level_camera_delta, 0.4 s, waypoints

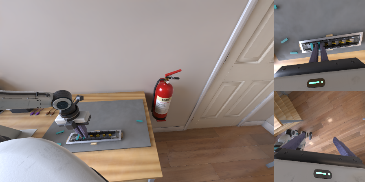R 463 268 -52, 0 100 0, 85 0 -52, 128. L -290 513 279, 0 100 0, 100 0 7, 9. Base. Head 31 37. Camera 561, 0 60 80, 100 0 0

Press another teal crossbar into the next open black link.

R500500500 L501509500500500499491 B500500500
